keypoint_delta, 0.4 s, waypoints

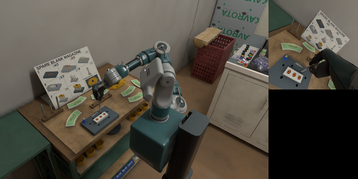R -168 769 894, 0 100 0, -77 0 64, 0, tips 15 39 124, 24 56 126, 6 51 125, -10 42 58, -22 41 52. Base. Camera 936, 3 61 79, 100 -5 0

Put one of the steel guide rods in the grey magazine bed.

R499501504t500507498i499494499m500499500r500500500l501499501 B500500500
